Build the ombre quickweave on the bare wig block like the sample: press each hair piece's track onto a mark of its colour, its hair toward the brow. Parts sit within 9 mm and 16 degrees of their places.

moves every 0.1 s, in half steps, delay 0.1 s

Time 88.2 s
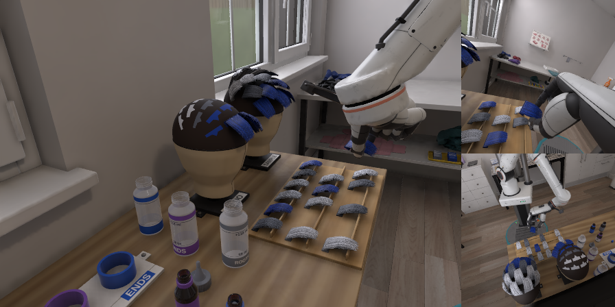C523 R574571420508588547570461560017t521539676i522592678m509563589r486560580l469559572e620452373

R541472564535516504500
R534480554531512503500
R527486541524510501500
R514492523514506500500
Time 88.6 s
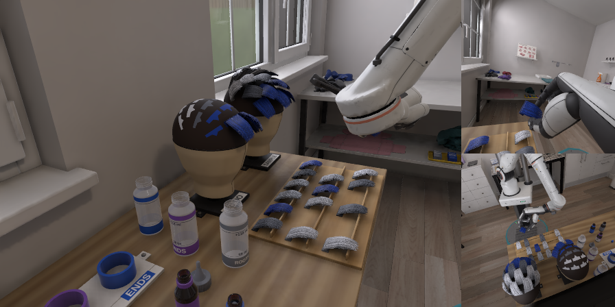C523 R583564435511573568577451541017t521539676i522592678m509564589r485561579l469560572e618454377

R507496507506502500500
R503500500
hold
hold
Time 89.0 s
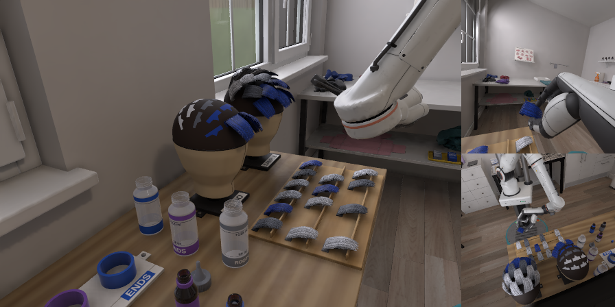C523 R584563437512570570578449538017t521539676i522592678m509564589r485561579l469560572e617455378

B501505500
B501514500
B502525500
B503535500
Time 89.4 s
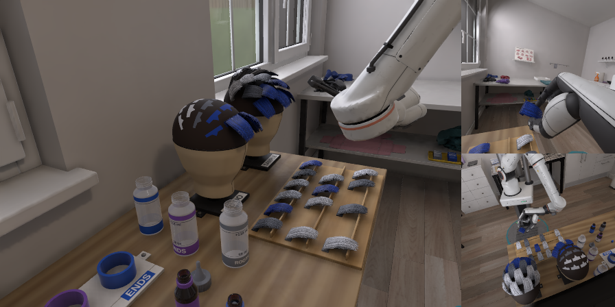C523 R581563435512570570578450538017t521539676i522592678m509564589r485561579l469560572e615455376

B505544501
B505551501
B506557500
B506561500
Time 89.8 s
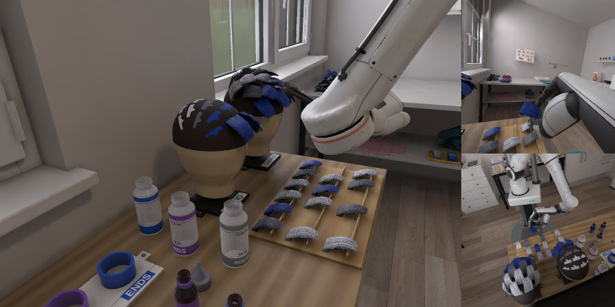C523 R565563422512570570578450538017t521539676i522592678m509564589r485561579l469560572e600455364

B506565501
B506567501
B506565501
B506564500
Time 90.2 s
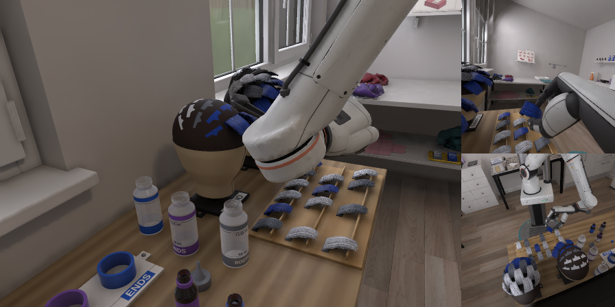C523 R543563403512570570577449538017t521539676i522592678m509564589r485561579l469560572e578455346

B506562500
B506557501
B505550501
B504542500
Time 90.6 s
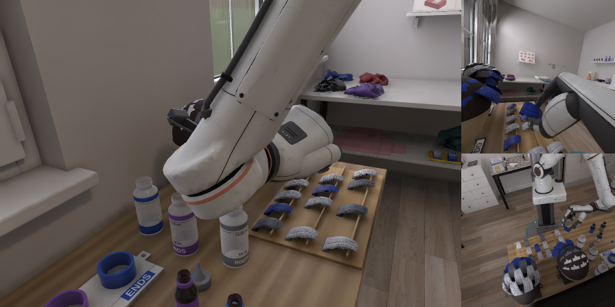C523 R522563386512570570577449538017t521539676i522592678m509564589r485561579l469560572e558455329

B503534500
B502524500
B502514500
hold
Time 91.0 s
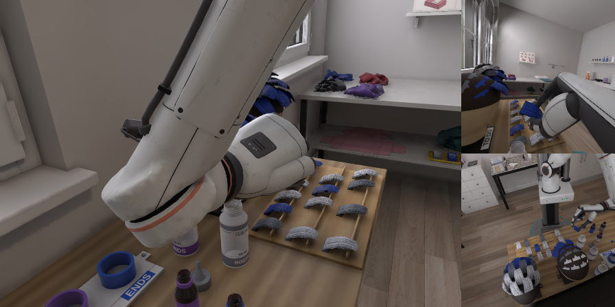C523 R513563378512570570577449538017t521539676i522592678m509564589r485561579l469560572e546455319

hold
hold
hold
hold
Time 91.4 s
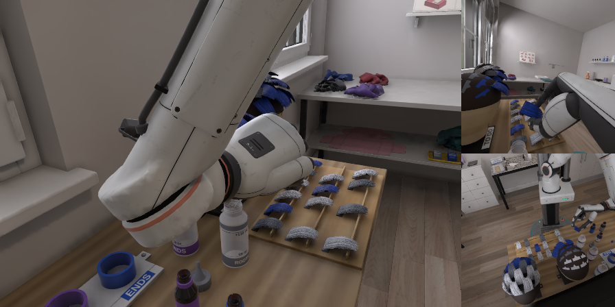C523 R512563377511570570577449538017t521539676i522592678m509564589r485561579l469560572e545455318

hold
hold
R487496513506502503500
R469492528514504506500
R452492542521504510500
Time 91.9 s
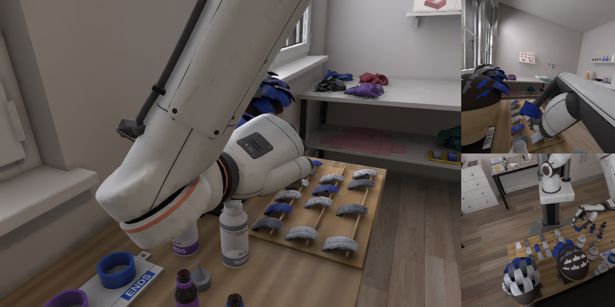C523 R511563377511570571578449538017t521539676i522592678m509564589r485561579l469560572e544456318

R445492552525504511500
R445494558528506511500
R453498561527504510500
R467504558523502509500
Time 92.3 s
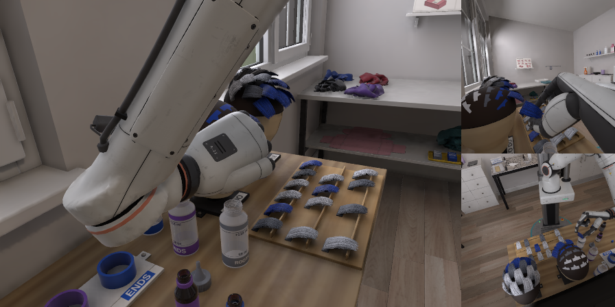C523 R500561388510558580582450526017t521539676i522592678m509564589r485561579l469560572e536467323

R480508554520502509500
R491506537
R499502516
R503498503
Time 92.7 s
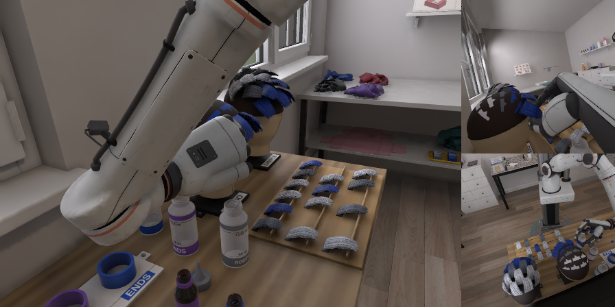C523 R493562400510546588586452515017t521539676i522592678m509564589r485561579l469560572e532478329

R503500500
hold
R503498500
hold
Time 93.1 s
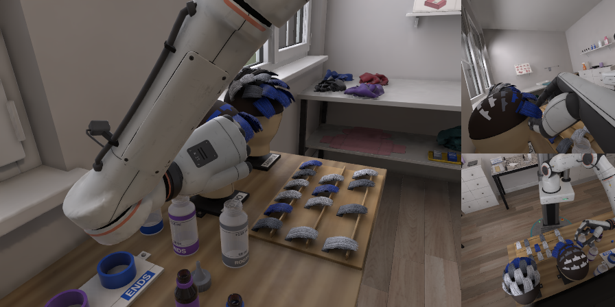C523 R493562401509546588586452516017t521539676i522592678m509564589r485561579l469560572e532478329

hold
hold
R500492511496502499500
R499488521492502497500
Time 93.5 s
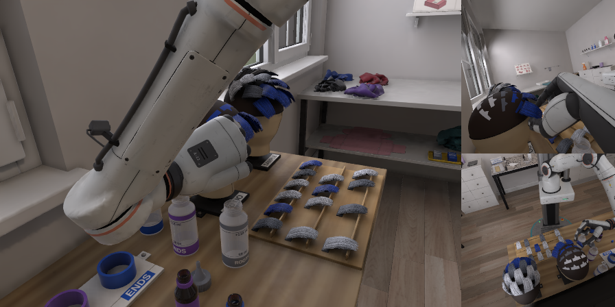C523 R493562401510546588586452516017t521539676i522592678m509564589r485561579l469560572e532477329

R501492518
R503498508
R503500506500500500500
R501502507
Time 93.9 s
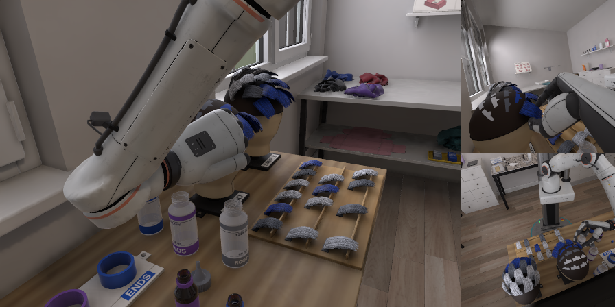C523 R492561404511549586586451517017t521539676i522592678m509564589r485561579l469560572e532476331

R501502507
R503500506
R504498504500500500500
hold
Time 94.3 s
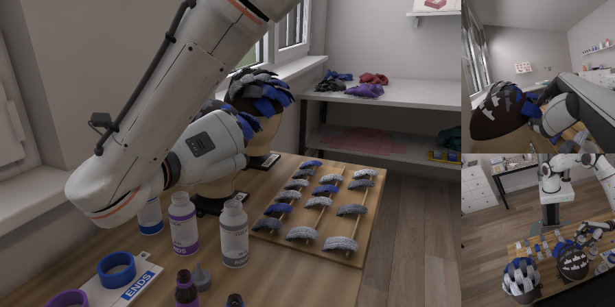C523 R492562405511549586585451517017t521539676i522592678m509564589r485561579l469560572e532477331

hold
R503498503t501510498i501491498
R503498500t500503499i500497499
Rt500499500i500501500
R504496496t500499500i500501500
R503486475497500500500t500499500i500502500
R506476449494498500500t500498500i500502500
R517470432487494499500i500503500m500499502r500499502l500499502
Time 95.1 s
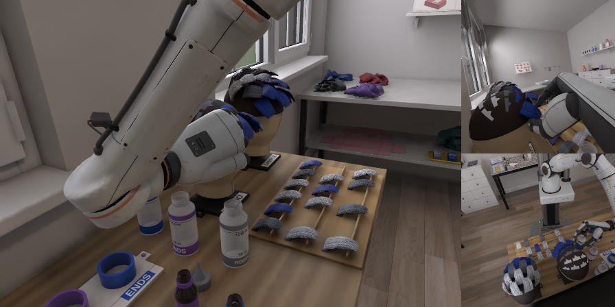C523 R492561403511550586585451517021t521536677i521594678m509564589r485561579l469560572e533476330

R531472435482490496500i500503500m500501505
R551486469479490496500t500498500i500504500m500499508r500497508l501497507
R566506510479490496500r500498506l501499504
R572522544477490497500m500496507l501498507
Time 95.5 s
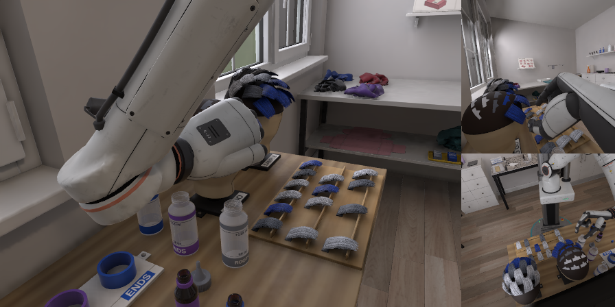C523 R498556391506559580583452529025t521535677i521598678m509563594r486559583l469558576e540461324

R571528560475490497500m500498506r501498505l501499506
R571530571473488496500m500499505l501498504
R569530578472488494500r500500503l501500502
R566532581473488493500m500501502r499500502l501500501
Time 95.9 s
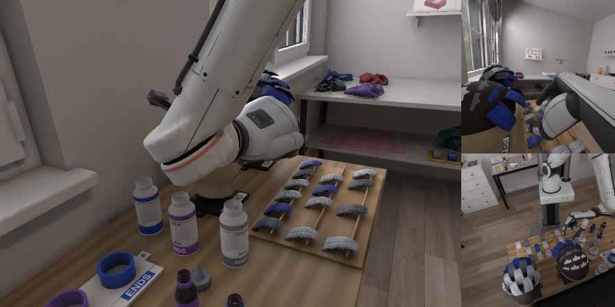C523 R513563403501573569578456545025t521534677i521600678m509560602r486556591l469555583e550450331

R563534584475488494500m500501502r499501502
R562534585473486496500m500501502r500501502
R559532585473486496500
R559532588473486496500r500500501
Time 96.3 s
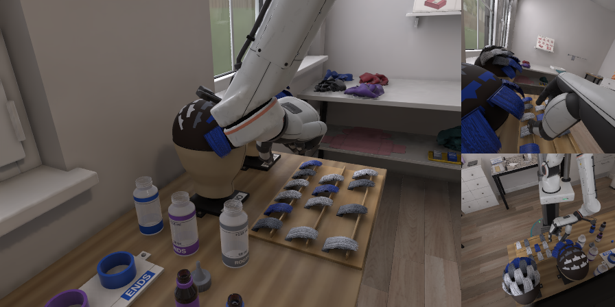C523 R526572420498585552571464561025t521533677i521600678m509561605r486557593l470555584e559444342

R558534589475486494500
R558536589475488494500
R556536591476488496500
R555534592476486496500
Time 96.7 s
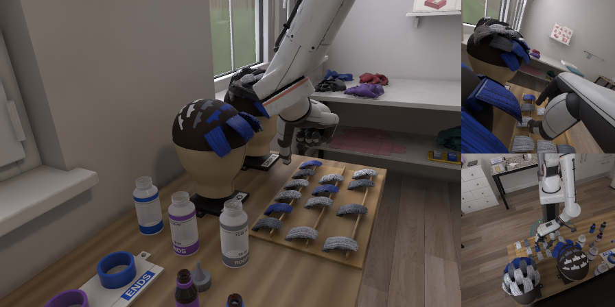C523 R538581438497594533563476574026t521533677i521600678m509561605r486557594l470555584e568443354

R555534592475486494500
R555536592476486496500
R552536589477486497500
R544530578482488496500
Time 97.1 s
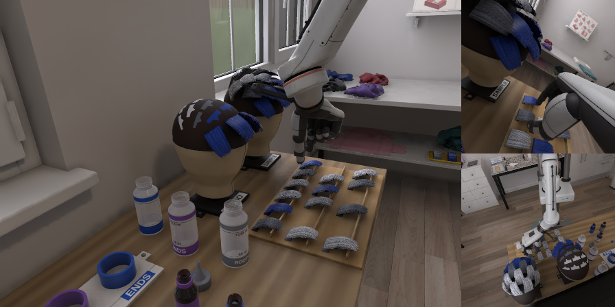C523 R549590456498599513554490584026t521533677i521600678m509561605r486557594l470555584e576447368

R534522562484492496500
R521512538492496497500
R510502518499498499500
R504498504
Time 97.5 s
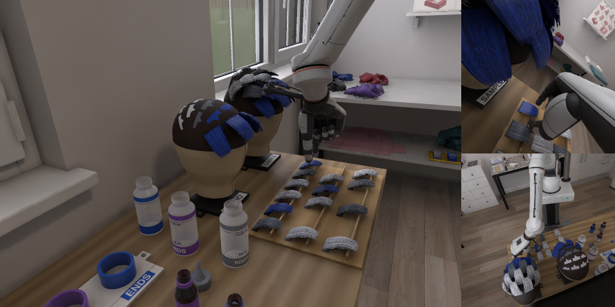C523 R556596468500600499548501588026t521533677i521600678m509561605r486557594l470555584e580453378

hold
hold
hold
hold
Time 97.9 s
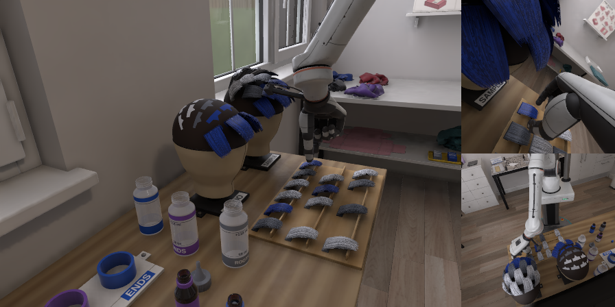C523 R557596469500600500548500588026t521533677i521600678m509561605r486557594l470555584e580453378

R506514509
R508530517501500501500
R508538514
R503534506t500503500i500497500
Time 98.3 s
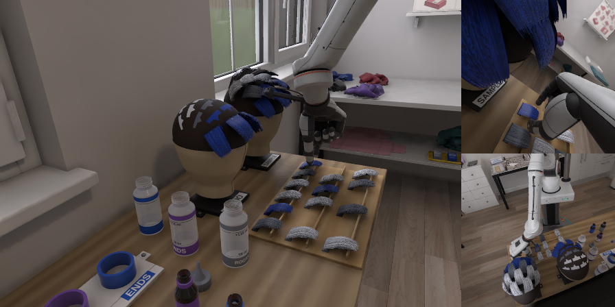C523 R557598470500600500548500588026t521533677i521600678m509561605r486557594l470555584e580456381

R500524500t500505500i500495500
R500510500i500495500
Rt500504500i500495500
Rt500504500i500495500
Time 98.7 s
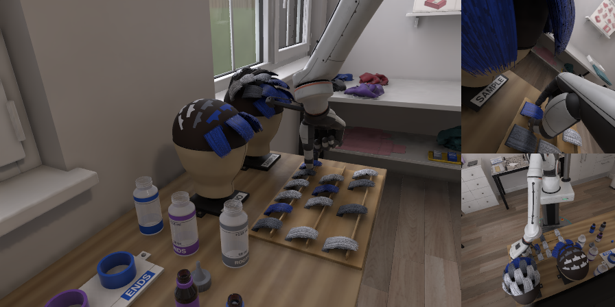C523 R558605472499600500548500588019t521538677i522596678m509561605r486557594l470555584e579460383

Rt500501499i500498499
R501494499t501505498i501494498m500501498r500500498l500500498
R500474497t501510497i501490497m500499495r500500496l501500496
R497450492497502503500t501512498i501489498m500500495r500500496
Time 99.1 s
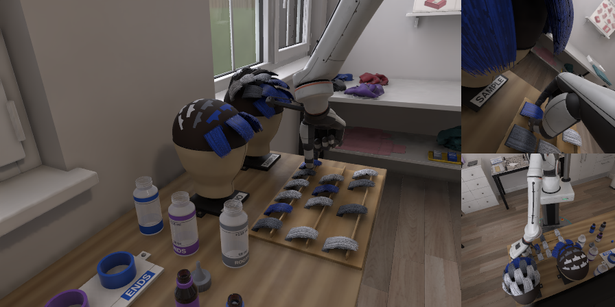C523 R558604472499600500548500588017t521539676i522594678m509562604r486557592l470555583e579459383

R486430480491504506500t501512498i501488498m500500495r500500496l501501496
R476424467486504506500i502488497m500500495r500500496l501501496
R466422460482502510500t501513497i502487496m500500496r500501496
R461422457479502513500m500500496r500501496l500501497
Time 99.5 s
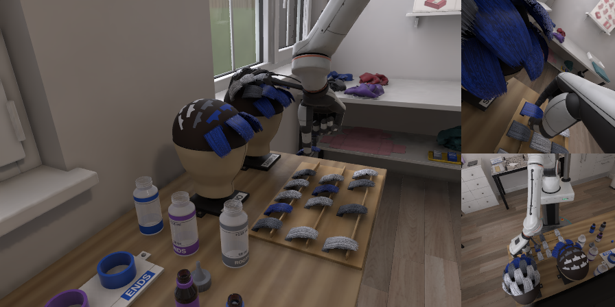C523 R554589467495600494550507586016t521539676i522593678m510561597r486557587l470556578e581451377

R455424457479500515500m500500496r500501496l500501497
R452426457480498517500i501488497m500500496r500501496l500501497
R451428456482496521500m500501497l500501497
R449432457482494524500m500501498r499502498l500501498
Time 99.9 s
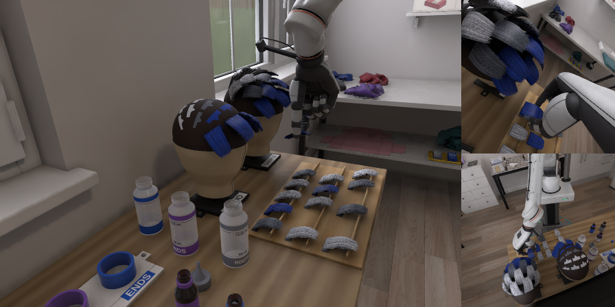C523 R545575458486597482549522584016t521539676i522593677m510561592r486558582l470558575e585442368

R446432457483490525500m500502498l500501499
R445434459486490528500
R442436456489488531500r500502499
R441438457490488532500
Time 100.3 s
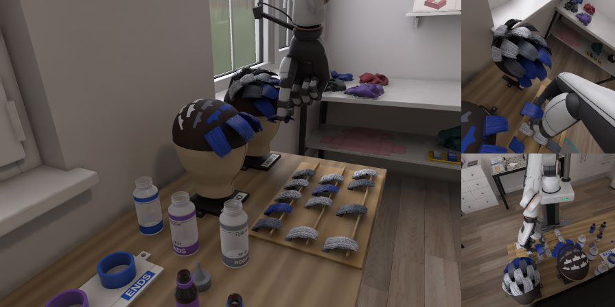C523 R530558447468590470537541583017t521540676i521593678m510564589r486559580l469559573e589436361

R438442460491486534500
R439452464494486534500
R448472479497488528500
R459492493500492523500
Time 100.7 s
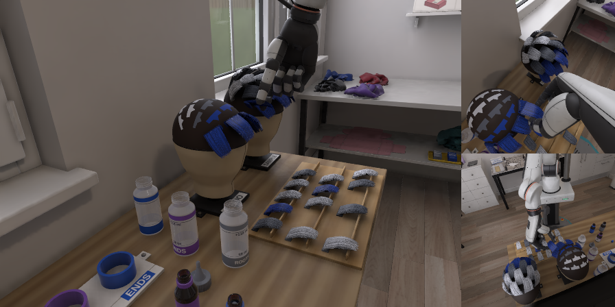C523 R516547439452579462518551584017t521540676i521593678m510564589r486561580l469559573e593432355

R476504496
R490506496499500507500
hold
hold
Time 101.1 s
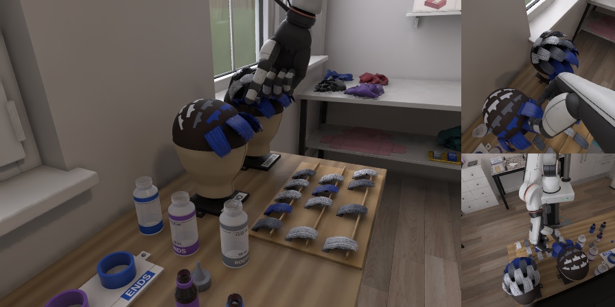C523 R511547438447575461512552584017t521540676i521593678m510564589r486561580l469559573e592433356

R501498499
hold
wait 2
R494496503499496496500
R489496506499494493500
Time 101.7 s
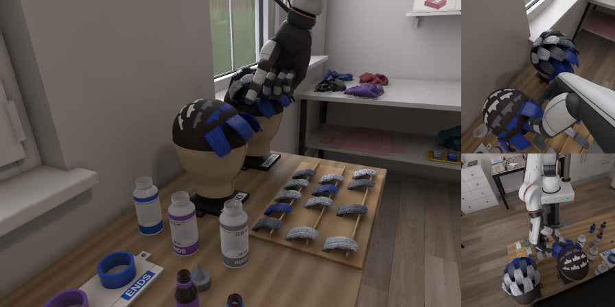C523 R511547438447575461512553584017t521540676i521593678m510564589r486561580l469559573e592433356

R490498504500496494500
R494502500
R497502497
R499504496
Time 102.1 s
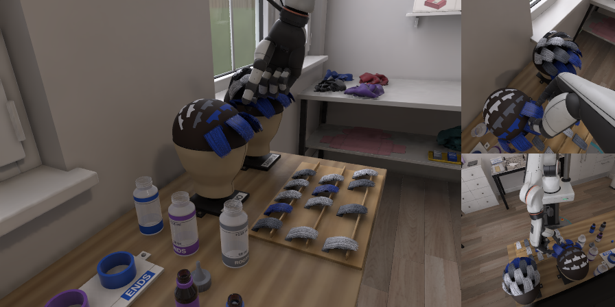C523 R509547439451577459511553584017t521540676i521593678m510564589r486561580l469559573e590434358

R497504494
R496504496
hold
hold
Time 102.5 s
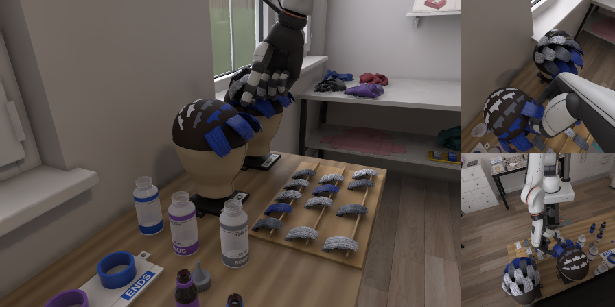C523 R508548438451577459511552584017t521539676i521593677m510564589r486561580l469559573e590434358

hold
Rt500507499i501494499
R501500499t501500500i500499500
Rt500499500i500501500
R504496499t500499500i500502500
R517480506501500499500t500499500
R537466514503500494500
R564476513507504487500m500500502r500499501l500499501
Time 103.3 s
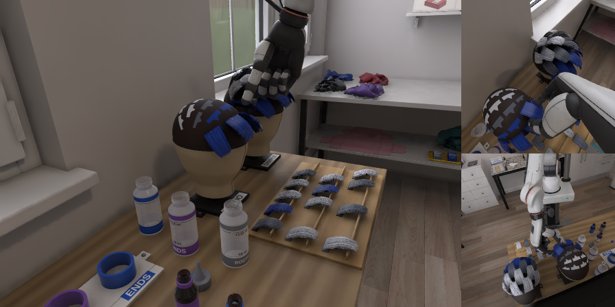C523 R509547439451577459512552584021t521537677i521595678m510564589r486561580l469559573e590434357

R579502506513508482500t500498500i500502500m500499508r500499502l500499502
R579534495514508477500t500497500i500504500m499499508r500497509l501497508
R571556486514508477500t500497500m500496507r500499507l501497506
R564570482514508477500m500498506r500499504l502497505
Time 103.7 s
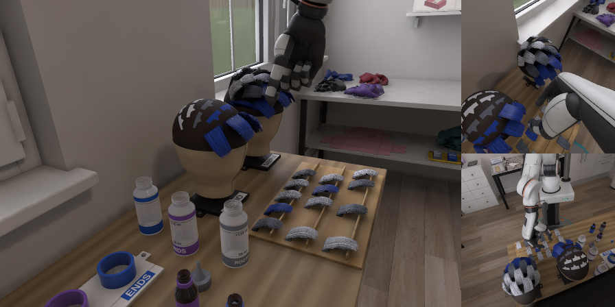C523 R525547441459585468521543587023t521535677i521598678m509563596r486559584l469557576e595430352

R557570480514508477500m500499505r500500503l501499503
R548566480514508477500
R540562480514508480500m499501503r500500503l500500502
R535558482511506483500r499500503l500501502
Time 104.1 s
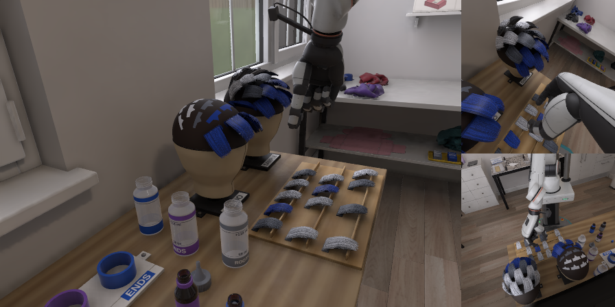C523 R538563438471593479533530590025t521534677i521600678m509560602r486558590l470554582e594430351

R535558482510506482500m500501502
R534556483511506483500m500501502r500499502l500501502
R533560482511506483500
R533564479511508483500
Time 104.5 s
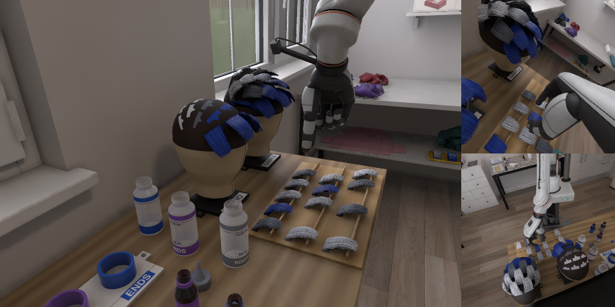C523 R546574436481597486539520590025t521534677i521600678m509561604r485558593l470555584e590432353

R533566479513508482500
R531566480513506482500
R528560483511506483500
R518538487507504490500
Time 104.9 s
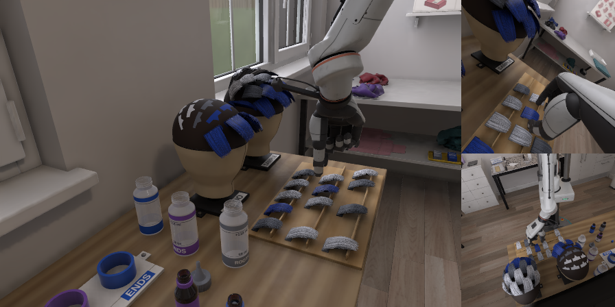C523 R554590432495600496546506589025t521534677i521600678m509561605r486557594l469556585e582437358

R509516492504502496500
R504504496
hold
hold
